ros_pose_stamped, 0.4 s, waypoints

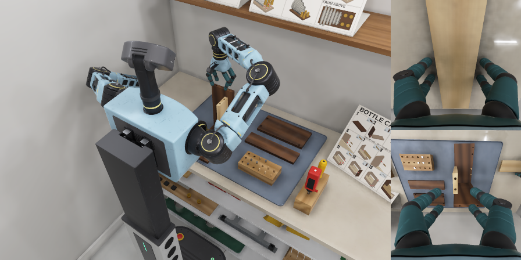R 460 6 394, 0 0 -100, -2 100 0, 50, tips 18 -33 131, 19 33 131, -19 34 131, -19 -33 131. L 422 458 16, 0 0 -100, -100 0 0, 85, tips 18 50 131, 19 -51 131, -19 -50 131, -19 50 131. Base. Camera -506 -671 1291, 53 47 -71, 60 -80 -8
right_pose: {position: {x: 0.4598, y: 0.0062, z: 0.3935}, orientation: {x: 0.010, y: -1.000, z: 0.001, w: 0.001}}
right_gripper: {position: 0.0505}
right_thumb: {thumb_x: 0.0181, thumb_y: -0.0334, thumb_z: 0.1313}
right_index: {index_x: 0.0186, index_y: 0.0333, index_z: 0.1311}
right_middle: {middle_x: -0.0186, middle_y: 0.0336, middle_z: 0.1312}
right_ring: {ring_x: -0.0186, ring_y: -0.0334, ring_z: 0.1307}
left_pose: {position: {x: 0.4220, y: 0.4585, z: 0.0161}, orientation: {x: -0.708, y: 0.706, z: 0.001, w: 0.000}}
left_gripper: {position: 0.0848}
left_thumb: {thumb_x: 0.0184, thumb_y: 0.0503, thumb_z: 0.1310}
left_index: {index_x: 0.0186, index_y: -0.0507, index_z: 0.1312}
left_middle: {middle_x: -0.0186, middle_y: -0.0504, middle_z: 0.1314}
left_ring: {ring_x: -0.0186, ring_y: 0.0504, ring_z: 0.1313}
base: {forward: 0.0000, left: 0.0000, turn_left: 0.000}

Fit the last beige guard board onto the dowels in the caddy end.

right_pose: {position: {x: 0.4597, y: 0.0063, z: 0.3936}, orientation: {x: 0.010, y: -1.000, z: 0.001, w: 0.002}}
right_gripper: {position: 0.0506}
right_thumb: {thumb_x: 0.0181, thumb_y: -0.0332, thumb_z: 0.1312}
right_index: {index_x: 0.0186, index_y: 0.0330, index_z: 0.1311}
right_middle: {middle_x: -0.0186, middle_y: 0.0341, middle_z: 0.1311}
right_ring: {ring_x: -0.0186, ring_y: -0.0335, ring_z: 0.1306}
left_pose: {position: {x: 0.4218, y: 0.4585, z: 0.0145}, orientation: {x: -0.708, y: 0.706, z: -0.003, w: 0.002}}
left_gripper: {position: 0.0657}
left_thumb: {thumb_x: 0.0184, thumb_y: 0.0383, thumb_z: 0.1310}
left_index: {index_x: 0.0186, index_y: -0.0386, index_z: 0.1312}
left_middle: {middle_x: -0.0186, middle_y: -0.0394, middle_z: 0.1314}
left_ring: {ring_x: -0.0186, ring_y: 0.0393, ring_z: 0.1313}
